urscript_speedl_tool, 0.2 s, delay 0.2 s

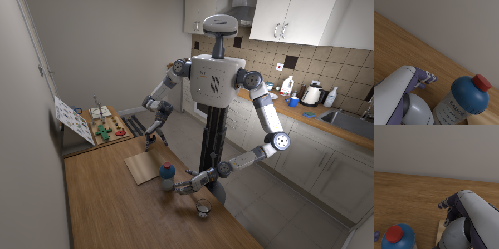R -133 550 706, 29 80 -52, -88 1 -48, 64, tips 15 -7 124, 15 101 125, 6 43 74, -10 40 66, -22 39 59. L 1 670 605, -84 36 39, 43 0 91, 96, tips 9 19 120, 21 -104 125, 4 -109 126, -12 -104 121, -28 -102 103. Camera 1620, 2 50 87, 100 -5 0

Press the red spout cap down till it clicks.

speedl(in_tool([-0.020, -0.004, -0.029, -0.03, 0.02, 0.03]), a=5) # right
rq_move(84) # right
set_thumb([0.000, 0.000, 0.000]) # right
set_index([0.000, 0.000, 0.000]) # right
set_middle([0.000, 0.000, 0.000]) # right
set_ring([0.000, 0.000, 0.000]) # right
set_little([0.000, 0.000, 0.000]) # right
speedl(in_tool([0.001, -0.001, -0.040, -0.01, -0.17, -0.04]), a=5) # left
rq_move(1) # left
set_thumb([0.000, 0.000, 0.000]) # left
set_index([0.000, 0.000, 0.000]) # left
set_middle([0.000, 0.000, 0.000]) # left
set_ring([0.000, 0.000, 0.000]) # left
set_little([0.000, 0.000, 0.000]) # left
